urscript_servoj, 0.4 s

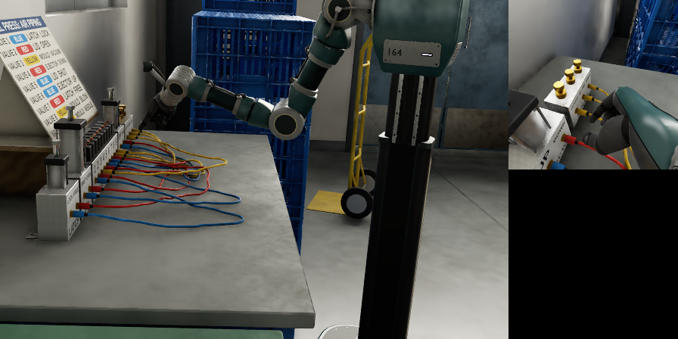R joints -5 22 76 89 -22 -72 92, 93 -766 103, 27 -50 -82, -89 -46 -1, 7, tips 15 31 124, 15 62 125, 6 43 75, -10 40 66, -21 39 60. Torso joints 762. Base. Camera 1546 271 492, -87 -39 -28, -42 90 5
servoj([-0.0790, 0.3778, 1.3181, 1.5538, -0.3814, -1.2521, 1.6040])
rq_move(237)
set_thumb([0.015, 0.031, 0.124])
set_index([0.015, 0.062, 0.125])
set_middle([0.006, 0.043, 0.075])
set_ring([-0.010, 0.040, 0.066])
set_little([-0.021, 0.039, 0.060])
set_torso([0.762])
set_base([0.000, 0.000, 0.0000])

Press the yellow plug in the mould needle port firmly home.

servoj([-0.2346, 0.4652, 1.4958, 1.3989, -0.2012, -1.1269, 1.5013])
rq_move(236)
set_index([0.015, 0.063, 0.125])
set_middle([0.006, 0.043, 0.074])
